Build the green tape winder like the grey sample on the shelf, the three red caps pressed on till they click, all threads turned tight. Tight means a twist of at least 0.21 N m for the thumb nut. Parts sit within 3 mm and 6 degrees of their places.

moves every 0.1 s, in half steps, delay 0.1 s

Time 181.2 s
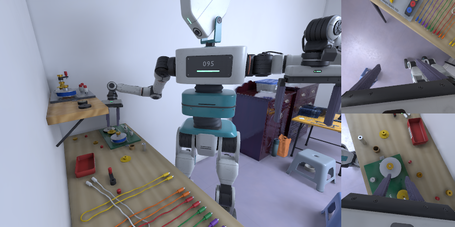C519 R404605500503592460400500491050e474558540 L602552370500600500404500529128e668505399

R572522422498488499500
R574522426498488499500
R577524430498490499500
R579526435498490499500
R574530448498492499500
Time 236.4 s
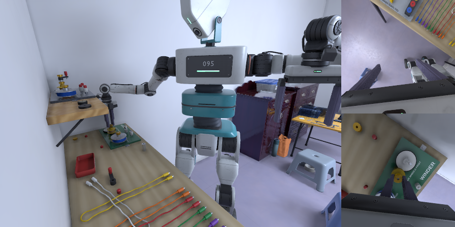C519 R391611521500600500571500570028e463554539 L602552370500600500404500529128e668505399

R498500499500602500500
R498500499500604500500e499524479
R498500499500604500500e499514488
R498500499500602500500e500504496
R498500499500602500500e499496502
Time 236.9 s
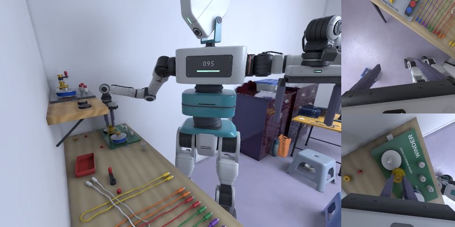C519 R391611521500600500598500480028e463559535 L602552370500600500404500529128e668505399

R498498499500604500500e498500499
R498498499500604500500e498502499
R498498499500602500500e499496502
R498498499500602500500e498500499
R498498499500604500500e498500499
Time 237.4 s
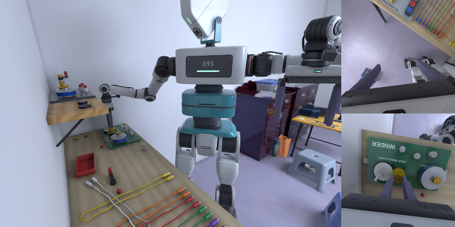C519 R391611521500600500547500412028e463559535 L602552370500600500404500529128e668505399

R498498499500604500500e499498502
R498498499500602500500e499496502
R497498501500602500500e499498502
R497498501500604500500e500500500
R497498501500604500500e500500500
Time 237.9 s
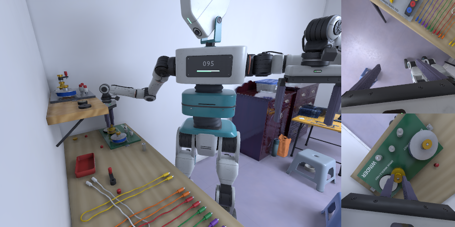C519 R391612521500600500444500417028e463559535 L602552370500600500404500529128e668505399

R497498501500602500500e500500500
R497498501500602500500e500500500
R497498501500604500500e500500500
R499498502500604500500e500498500
R499498502500596500500e499500497
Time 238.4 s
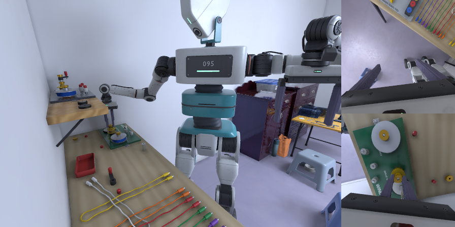C519 R391612521500600500400500500028e463559535 L602552370500600500404500529128e668505399

R499498502500560500500
R499498502500522500500
hold
hold
R499498502500498500510
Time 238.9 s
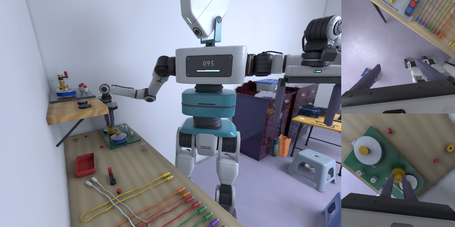C519 R391612521500600499407500536028e463560534 L602552370500600500404500529128e668505399

hold
hold
hold
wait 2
R501500498500494500500
R501500498500458500500
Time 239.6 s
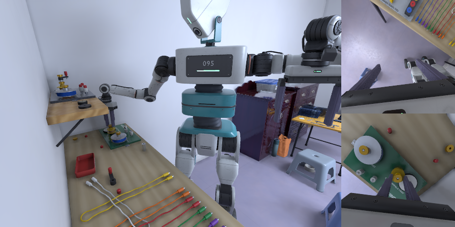C519 R391611521500600500406500535038e463560534 L602552370500600500404500529128e668505399

R500500500500418500500e499468529
R499500502500402500500
R500500500500400500500
R501500498500400500500
R500500500500400500500
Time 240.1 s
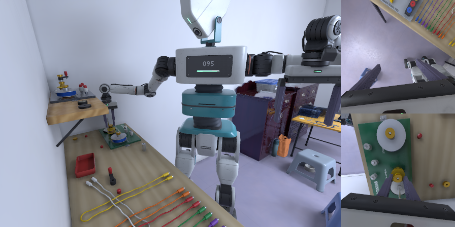C519 R391611521500600500414500450038e463551541 L602552370500600500404500529128e668505399

R500500500500400500500e500486509
R500500500500400500500
R500500500500400500500e502500501
R502500501500400500500e502506496
R500500500500400500500e502506496
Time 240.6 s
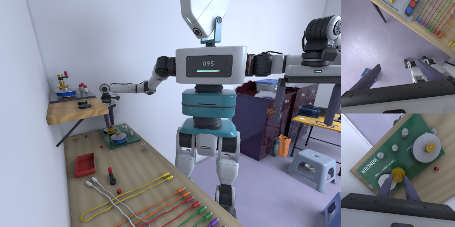C519 R391611521500600500491500400038e463549542 L602552370500600500404500529128e668505399

R499500502500398500500e499498502
R500500500500398500500e500500500
R500500500500400500500e501498503
R500500500500400500500e500500500
R500500500500400500500e499498502
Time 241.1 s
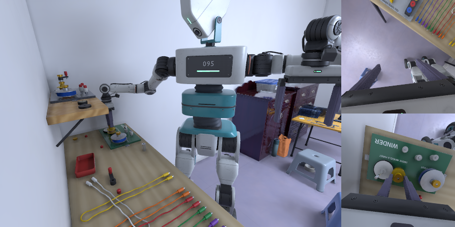C519 R391611521500600500570500428038e462549542 L602552370500600500404500529128e668505399

R500500500500400500500e500500500
R500500500500400500500e502506496
R500500500500400500500e503502499
R500500500500398500500e502500501
R500500500500398500500e501496503
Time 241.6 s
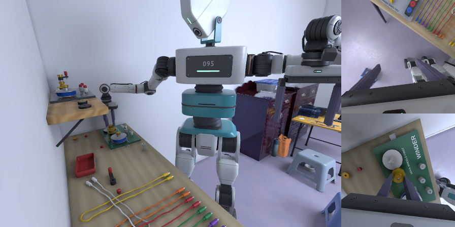C519 R391611521500600500599500515038e462549542 L602552370500600500404500529128e668505399

R500500500499400502500e502500501
R500500500499400502500e502500501
R500500500500404500500e502508496
R500500500500430500500
R500502500500460500500
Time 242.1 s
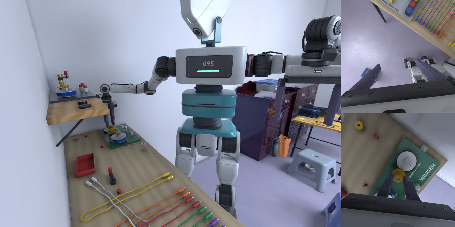C519 R391611521500600500544500590038e463549542 L602552370500600500404500529128e668505399

R500502500500480500500
R500500500
hold
R500500500500502500481
hold
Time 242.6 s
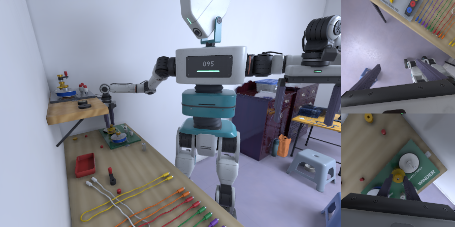C519 R391612521500600500536500593038e462549543 L602552370500600500404500529128e668505399

hold
hold
hold
hold
R500500500500506500500
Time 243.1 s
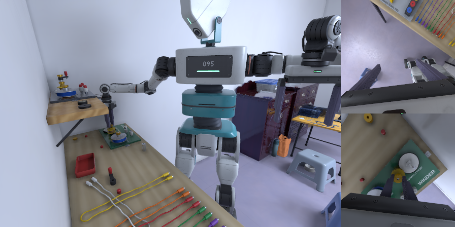C519 R391612521500600500537500593028e462549543 L602552370500600500404500529128e668505399

R500500500500542500500e502520488
R500500500500582500500
R500500500500600500500
R500500500500604500500
R498500499500604500500
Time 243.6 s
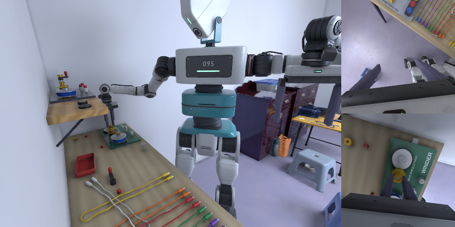C519 R391612521500600500583500555028e463554539 L602552370500600500404500529128e668505399

R498500499500602500500e499524479
R498500499500602500500e498516486
R498498499500604500500e498504495
R498498499500604500500e499496502
R498498499500602500500e498500499
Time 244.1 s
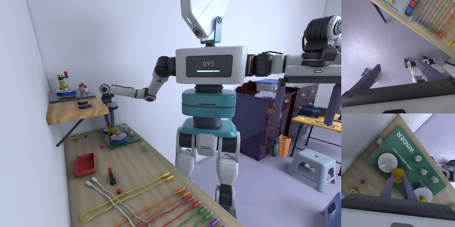C519 R391612521500600500592500461028e463559535 L602552370500600500404500529128e668505399

R498498499500602500500e498500499
R498498499500604500500e498496504
R498498499500604500500e498500499
R498498499500602500500e498500499
R498498499500602500500e499496502
